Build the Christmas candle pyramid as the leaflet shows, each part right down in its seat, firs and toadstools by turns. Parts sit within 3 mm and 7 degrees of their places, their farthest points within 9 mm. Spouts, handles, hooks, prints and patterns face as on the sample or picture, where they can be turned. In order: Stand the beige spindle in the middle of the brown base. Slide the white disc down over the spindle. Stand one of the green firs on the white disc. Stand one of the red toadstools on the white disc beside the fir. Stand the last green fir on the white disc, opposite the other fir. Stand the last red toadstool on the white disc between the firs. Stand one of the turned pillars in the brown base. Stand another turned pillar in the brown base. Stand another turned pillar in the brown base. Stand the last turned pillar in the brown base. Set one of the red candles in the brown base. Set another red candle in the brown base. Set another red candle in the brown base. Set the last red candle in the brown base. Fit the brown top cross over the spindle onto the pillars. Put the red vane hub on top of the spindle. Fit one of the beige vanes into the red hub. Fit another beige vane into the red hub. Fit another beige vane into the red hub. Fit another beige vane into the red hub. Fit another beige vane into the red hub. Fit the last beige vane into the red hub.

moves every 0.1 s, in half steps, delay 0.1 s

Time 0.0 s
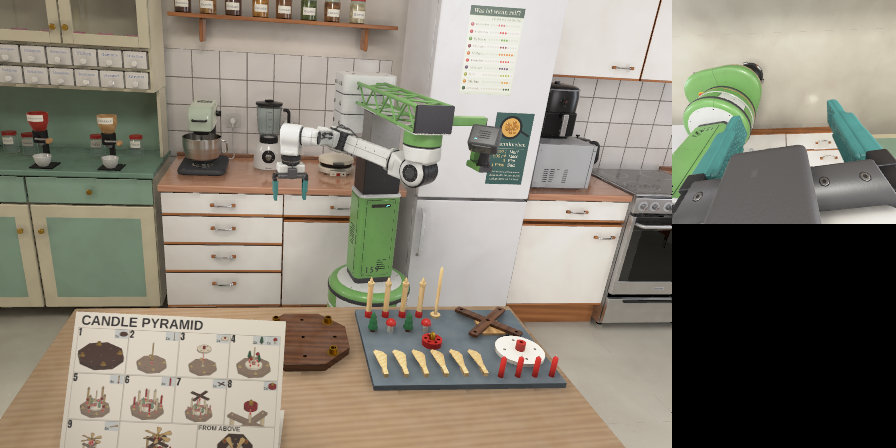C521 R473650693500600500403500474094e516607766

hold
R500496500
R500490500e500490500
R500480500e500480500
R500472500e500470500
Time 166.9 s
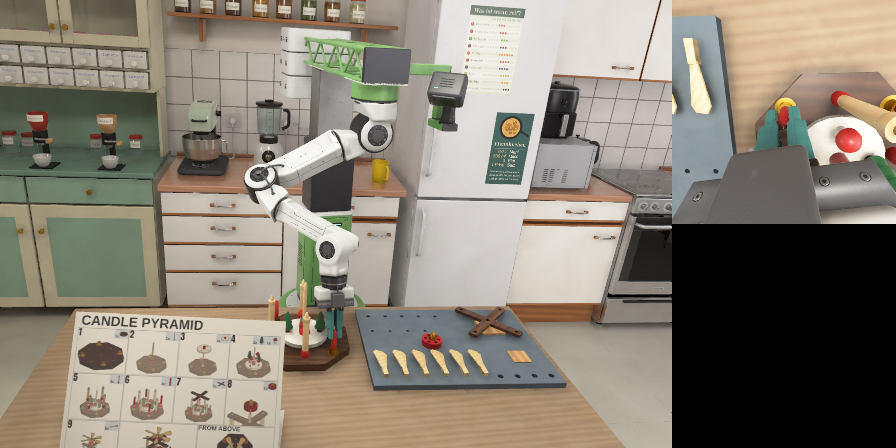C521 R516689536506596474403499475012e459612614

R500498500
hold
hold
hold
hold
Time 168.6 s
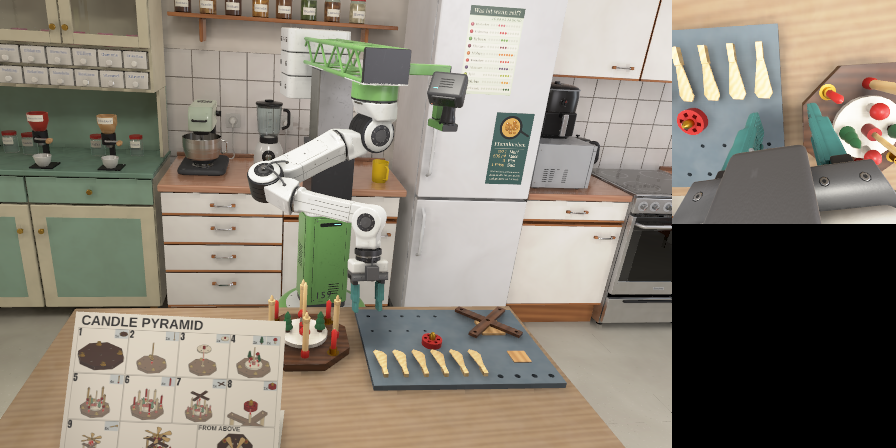C521 R542671540505598479402500478061e466607596

R606516526505504501500
R605516529505502501500
R604514532507504500500
R603514535507504500500e583530447
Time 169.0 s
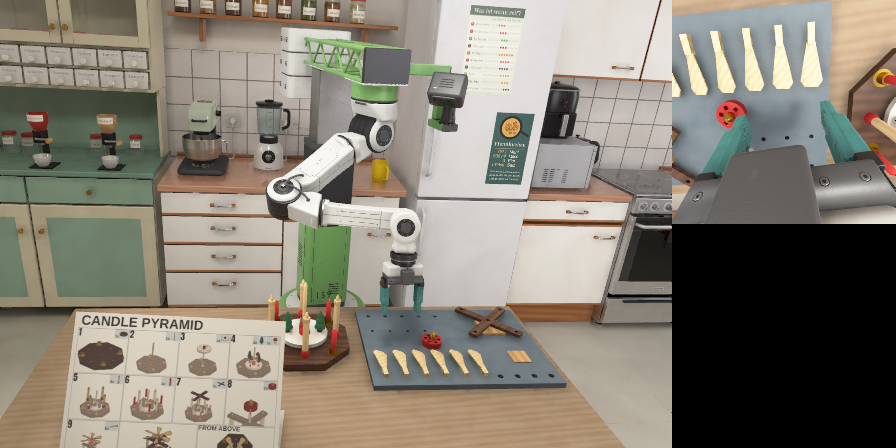C521 R564674546503599484402500481080e482615583

R602514536507504500500e585526451
R601514538507504500500e589528458
R601516543507504500500e591530465
R599514547505504501500e592528472
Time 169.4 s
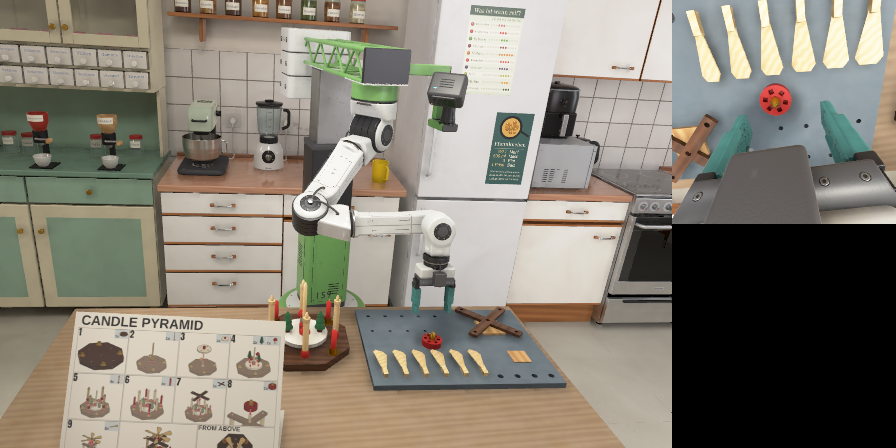C521 R586677554502599489401500484080e501621574

R596514550505504501500e594528478
R596514550506504499500e593526485
R596516553506504499500e593524490
R593514557507504500500e595522496
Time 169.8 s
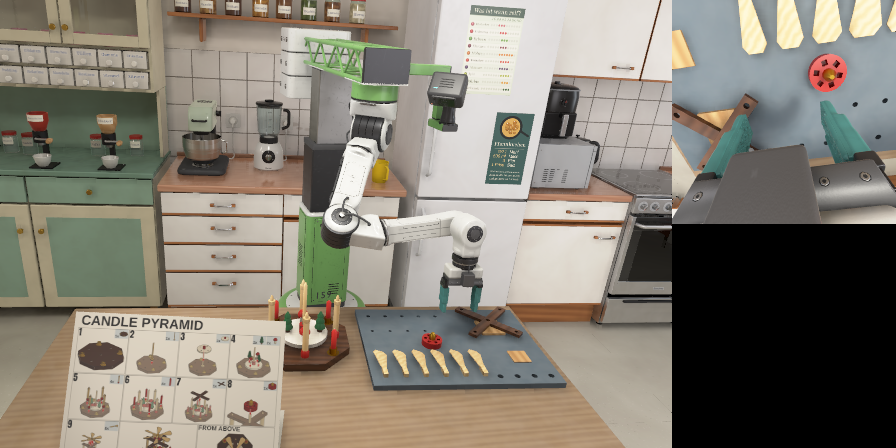C521 R605680564501600493401500487080e516625571

R591514561507502500500e593522501
R587516563506502499500e589520506
R582522561504504500500e583518512
R565538548504504500500e566520517
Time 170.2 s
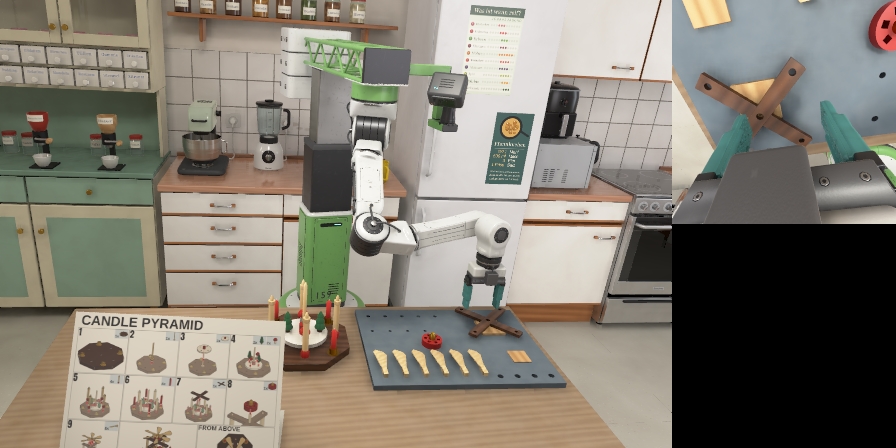C521 R626685578500600498401500490080e541630571

R544550532e544522520
R522548517e521518516
R508534507
R501518502
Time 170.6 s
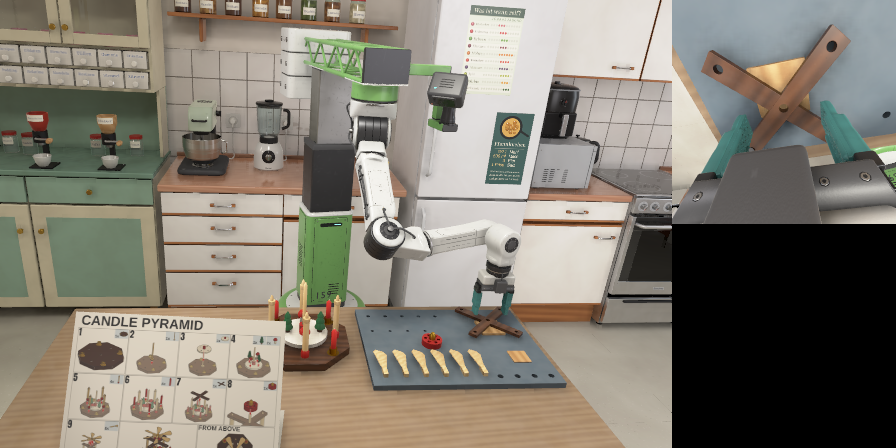C521 R632693583500600500400500491080e547634574

hold
hold
hold
R499504498
R499510498
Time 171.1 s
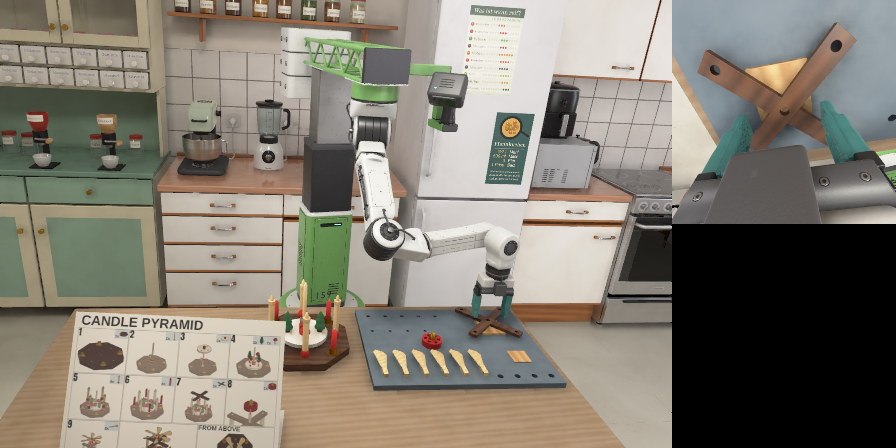C521 R632695583500600500400500491080e547635575

R500520500
R500524500
R501522502
R499516503
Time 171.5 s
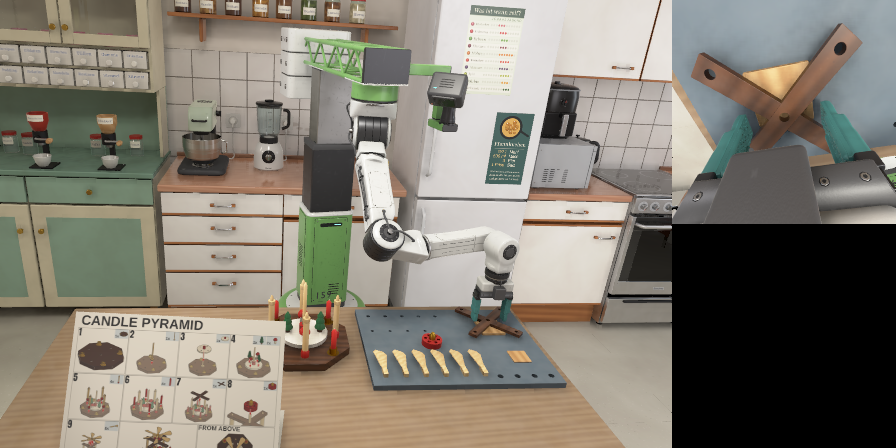C521 R632699583500600500400500491080e547636576

hold
hold
hold
R500500500500500500460
R500500500500500500460
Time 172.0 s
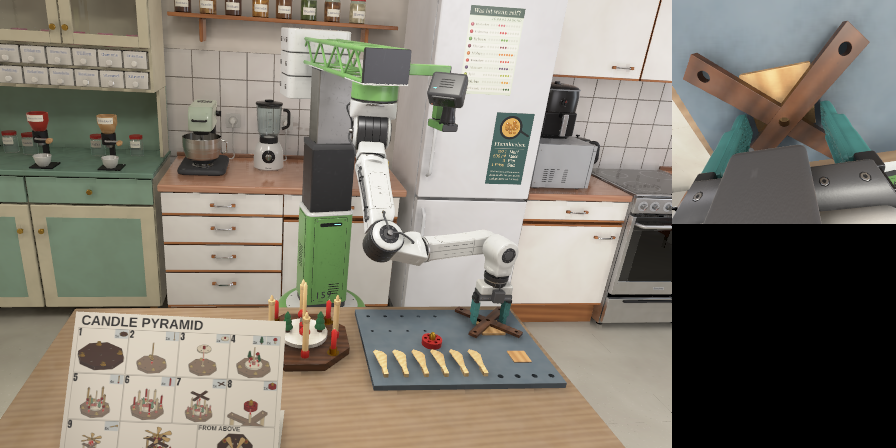C521 R632701583500600500400500491080e547637577

R500498500500500500460
R500498500500500500460
R500500500500500500460
R500500500500500500490
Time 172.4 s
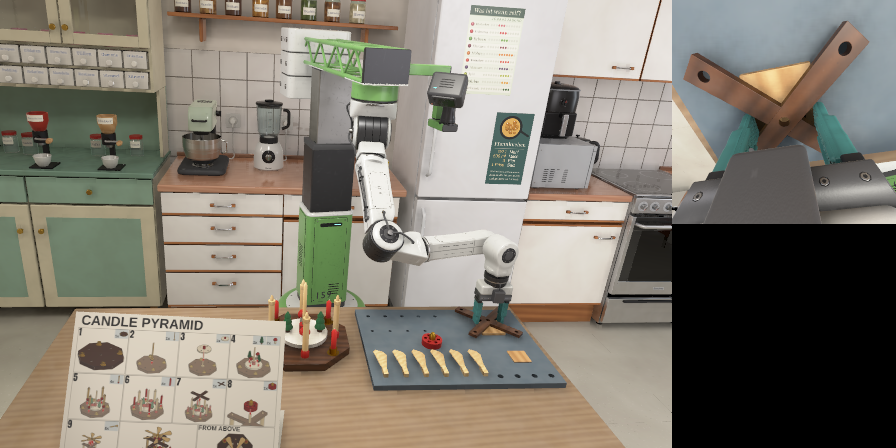C521 R632701583500600500400500491064e547637577

R500492500500500500490
R499480498500500500490
R493460495e494482485
R483434491500498500500e484474477
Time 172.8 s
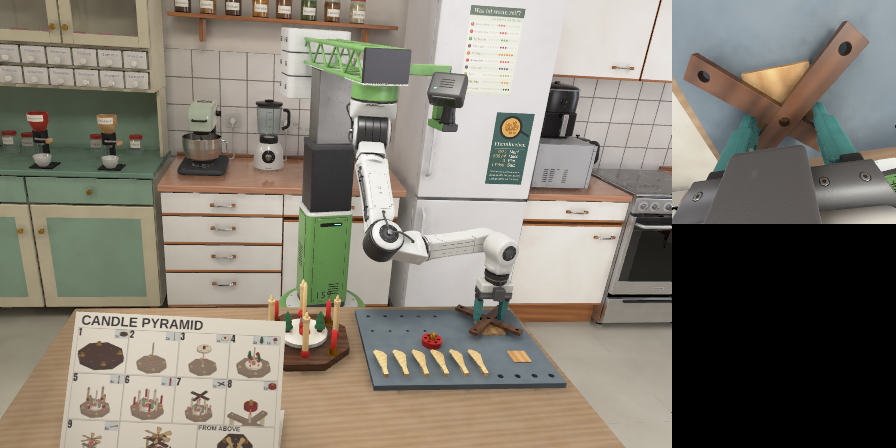C521 R632696583500600500400500491063e546635575

R466424481501494502500e466470473
R441430467501490502500e443470473
R421444456500486500500e422470478
R412458452500484500500e410472485
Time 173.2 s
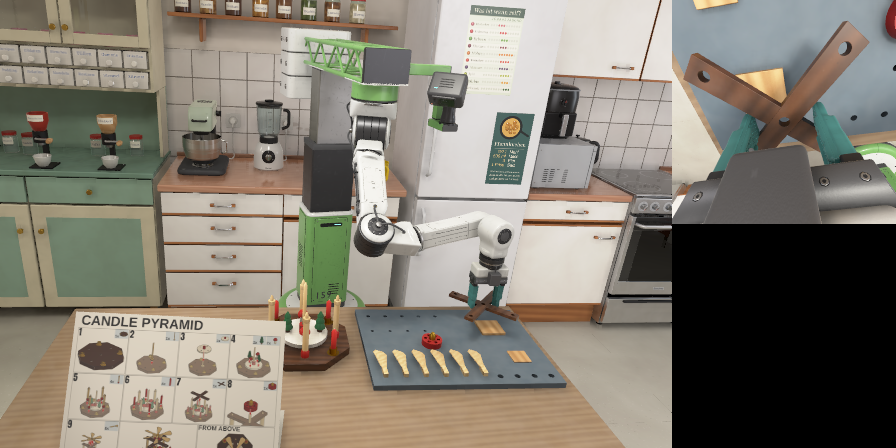C521 R622683577500600499401500485063e539630571

R407468452501484502500e407472492
R405470451501484502500e406470497
R403470452501484502500e404466503
R404470454500484500500e407464508
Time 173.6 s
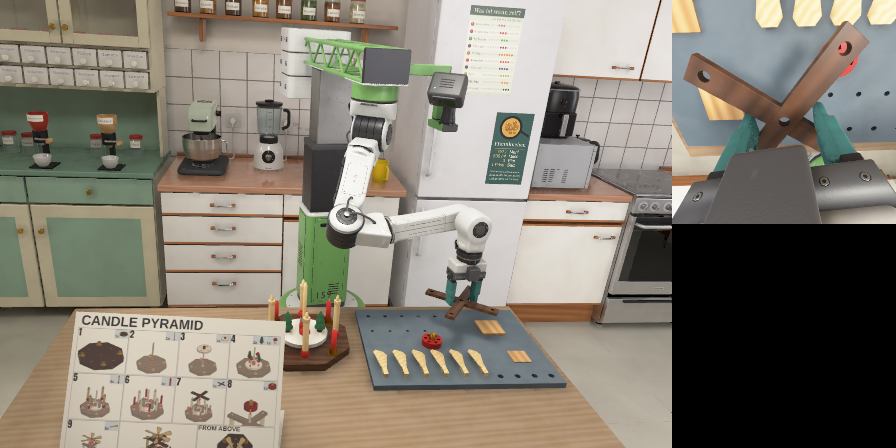C521 R600675566500600500404500472063e514622569

R403470457500484500500e409462514
R402470460501482502500e410462520
R402470462501482502500e413462525
R400470463500484500500e413458530
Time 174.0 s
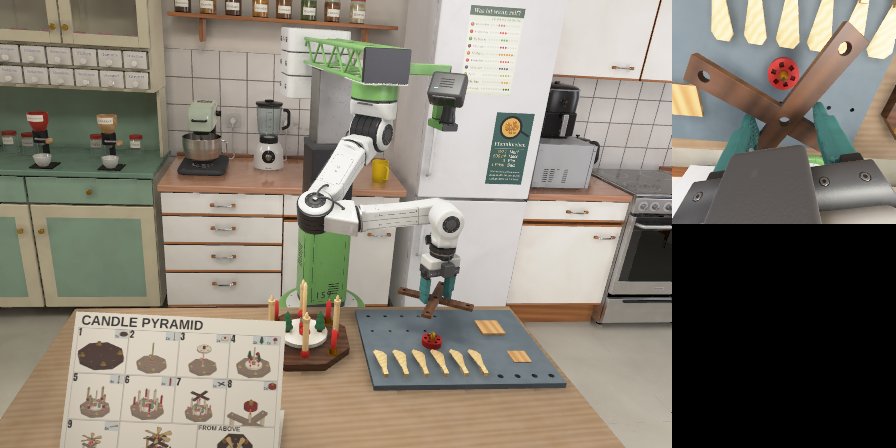C521 R579669557500600500409500459063e494614574

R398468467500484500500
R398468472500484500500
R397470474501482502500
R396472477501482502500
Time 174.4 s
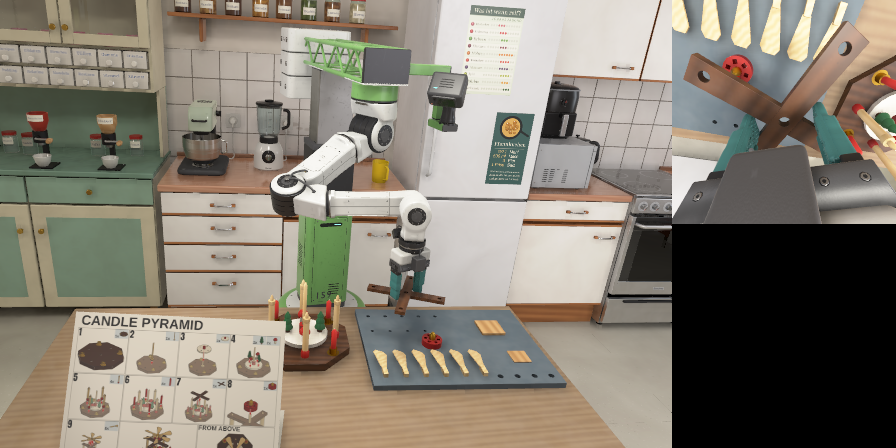C521 R557663550500600500414500448063e477606583

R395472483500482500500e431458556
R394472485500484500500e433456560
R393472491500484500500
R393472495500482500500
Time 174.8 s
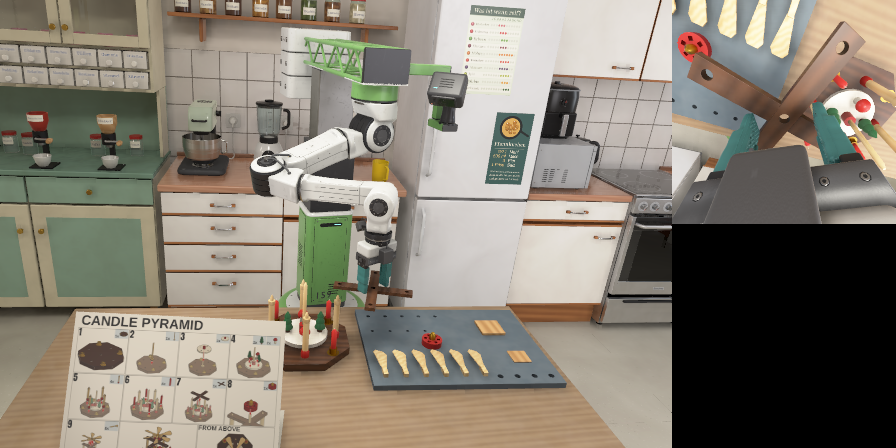C521 R537657547501600500421501439054e466599592

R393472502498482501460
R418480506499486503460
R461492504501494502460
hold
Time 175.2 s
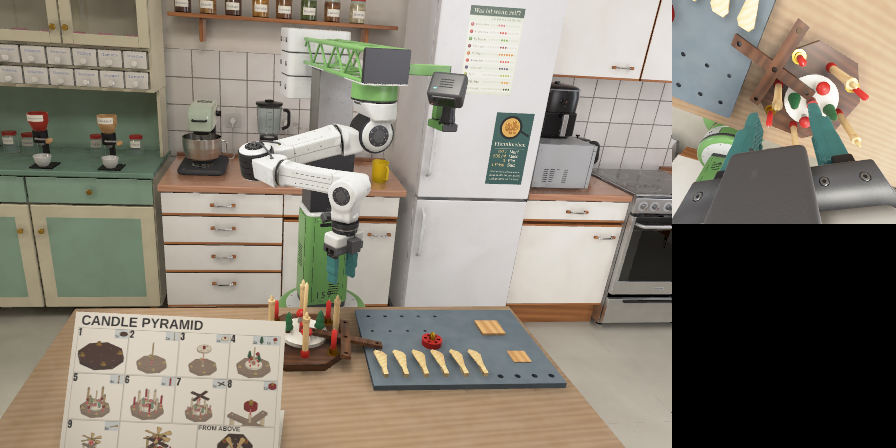C521 R517653548500600500428500431053e455593607

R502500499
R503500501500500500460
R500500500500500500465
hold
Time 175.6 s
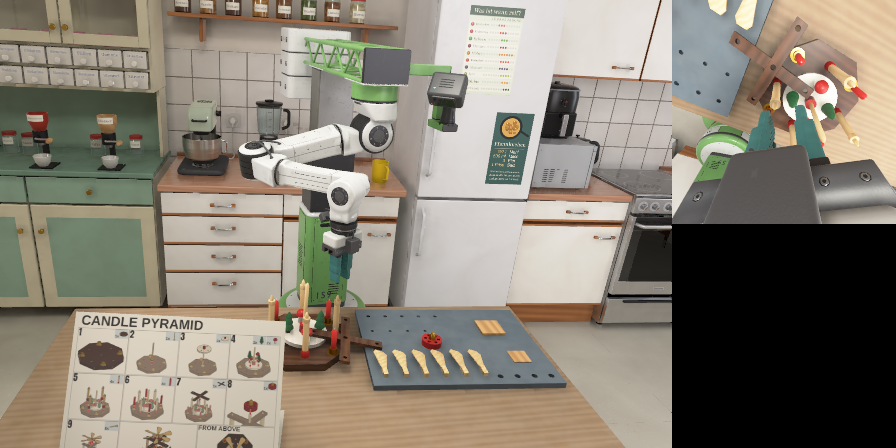C521 R517653548500600500428500431017e455593607

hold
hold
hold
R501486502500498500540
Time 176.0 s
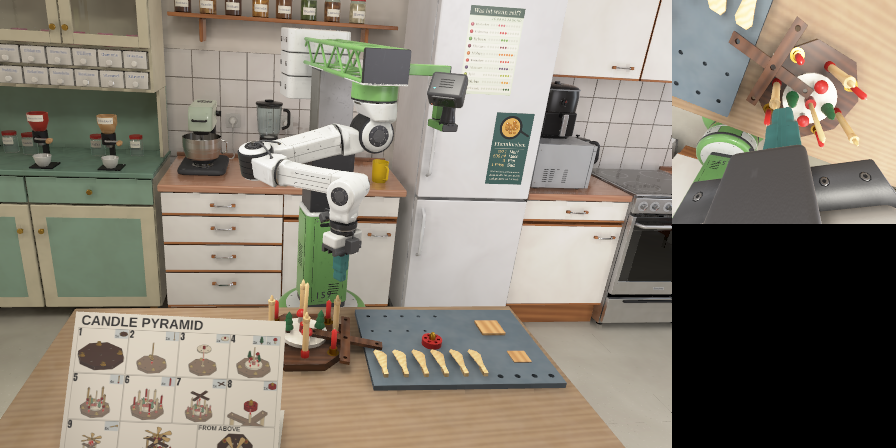C521 R517653548500600500428500431000e455593607

R504476502500496500540
R513484502504488502540
R522502501505478504540
R531528501506468506540
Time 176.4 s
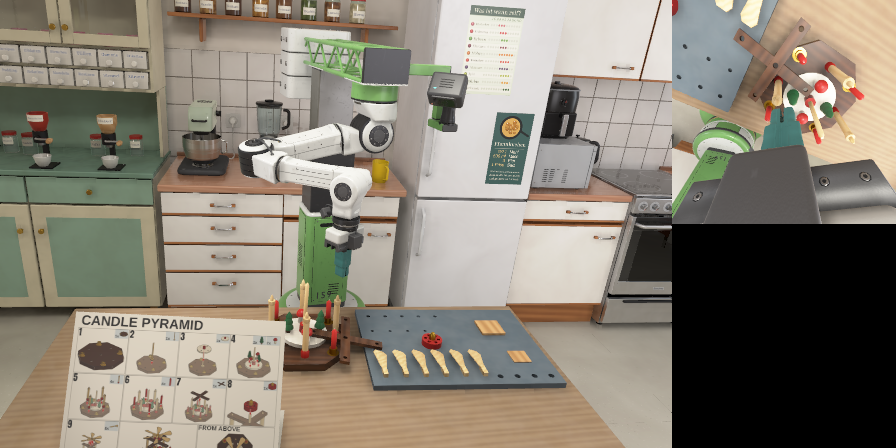C521 R519650548499600502433500426006e455591605

R533552501507464508533
R537566499507462508500
R534572499505462509500
R534574499505462509500
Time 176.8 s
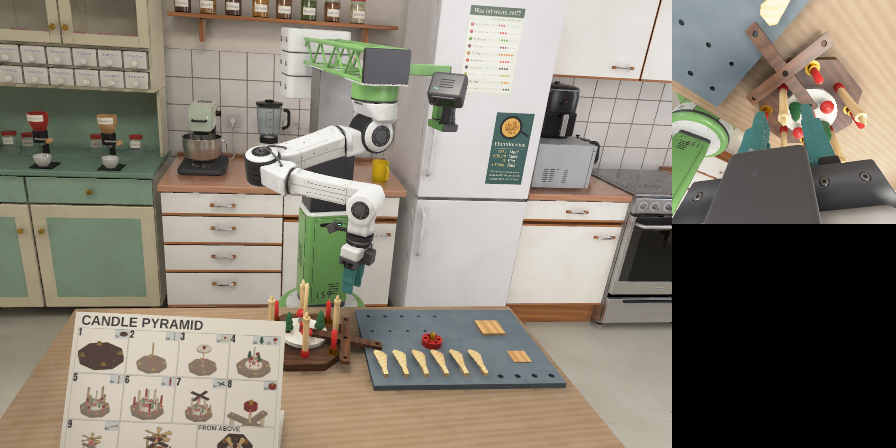C521 R527663548491599505458501409044e463595595

R534578499505462509500e539528459
R534578499502462508500e541526460
R533580497501462509500e542526461
R529580497501468509500
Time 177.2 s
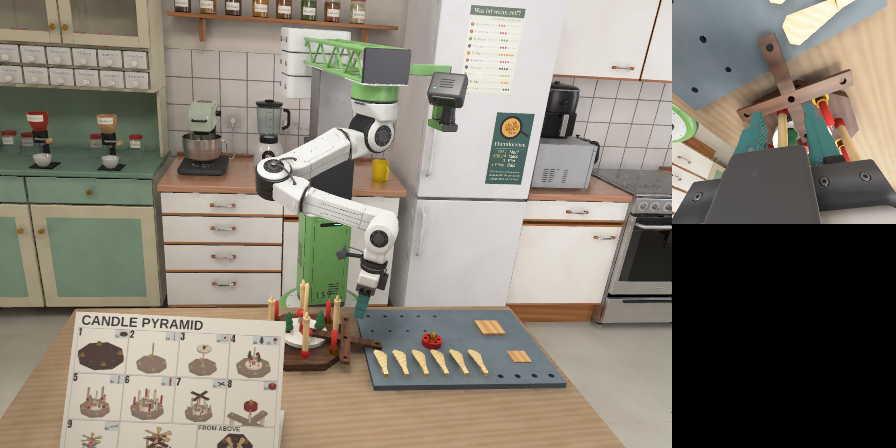C521 R533678548484599505481502402044e469600588

R522574499501474506500
R513558499499484503500
R504538500
R501518502
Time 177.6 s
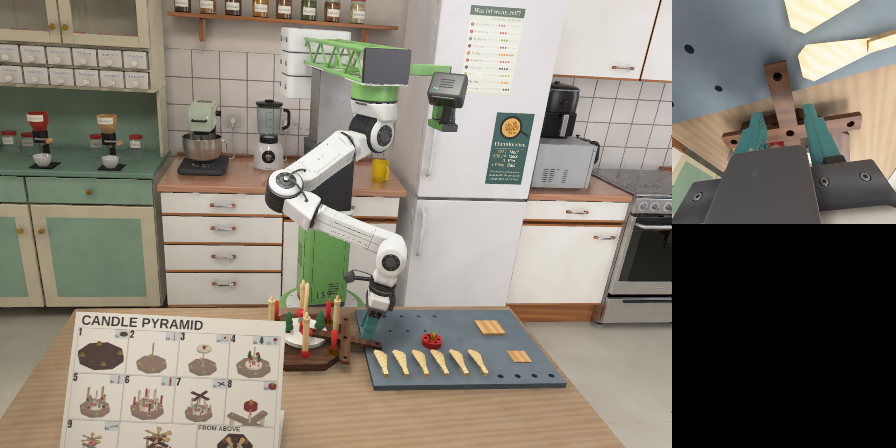C521 R537693547480598502497502400044e477608583

R500504500500500500500
hold
hold
R498504501
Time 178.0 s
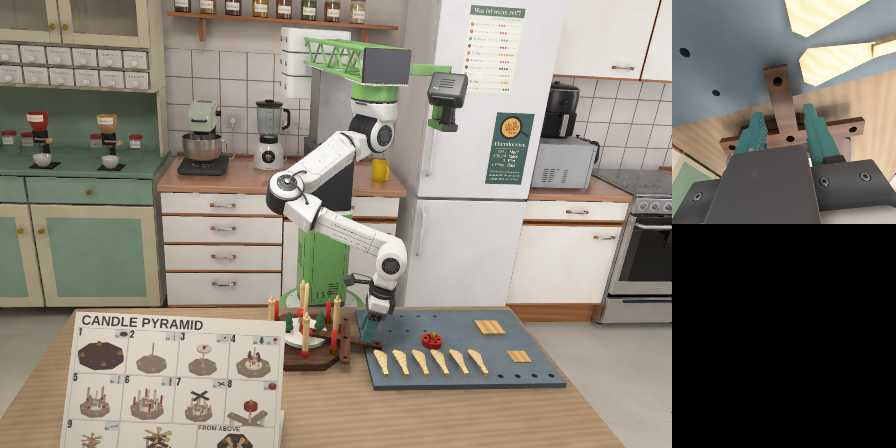C521 R537694547480598502498502400044e478608583

R498512501
R496522500
R496526500
R494524501
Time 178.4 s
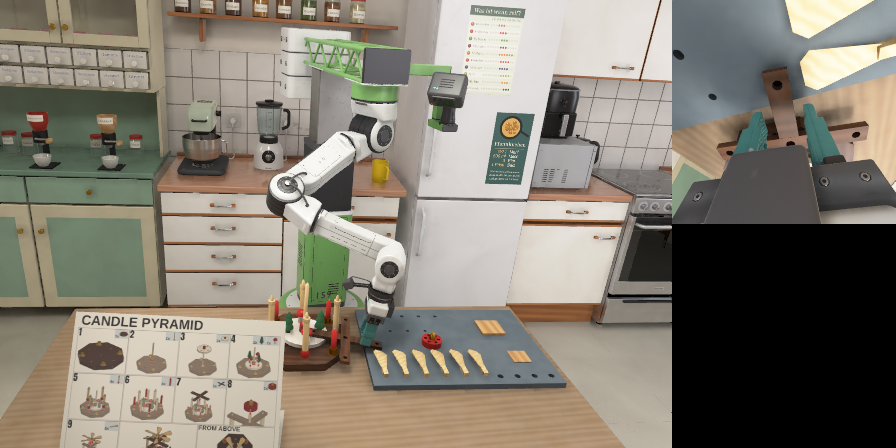C521 R537698547480598502498502400044e478610584

R496516500
hold
R500502500
R501500502500500500460
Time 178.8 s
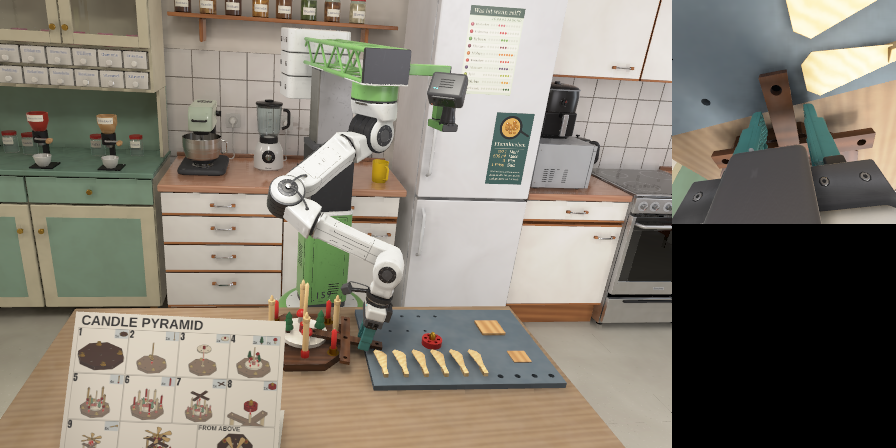C521 R536701547480598502497502400044e478611584

R501500502502500499460
R500498500500500500460
hold
R500500500500500500465
R500500500
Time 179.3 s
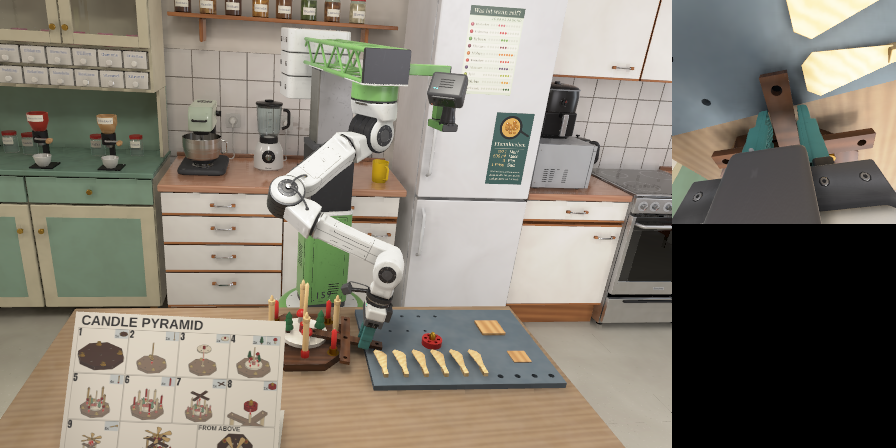C521 R536700547480598502497502400026e478611584

hold
hold
hold
R506496499
R512490497
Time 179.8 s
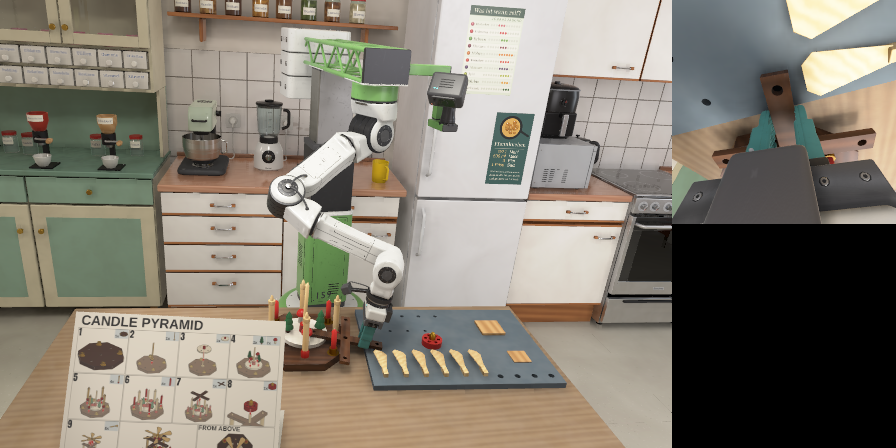C521 R537700547480598503497502400025e478611584

R521484497499500498500
R529478497500500496500
R537470497499500494500
R546466496499500494500
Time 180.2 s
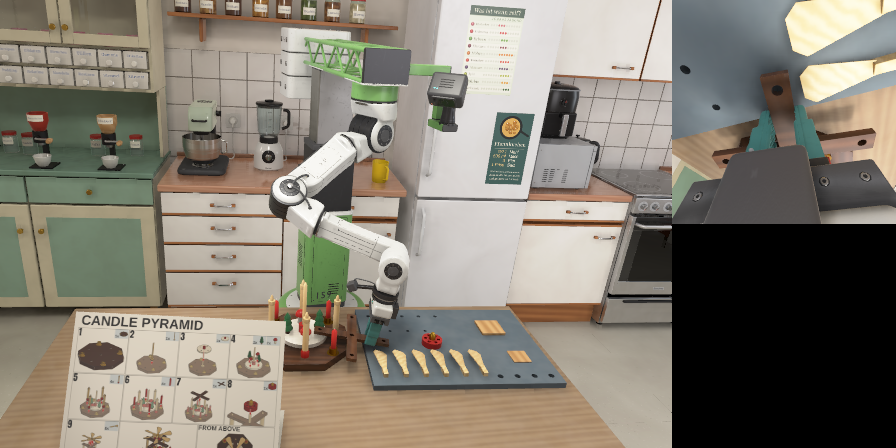C521 R541697546482598502497502400025e480611583

R559472498499500491500
R570480501498500489500e527504479
R577486506497500488500
R579490512497500488500
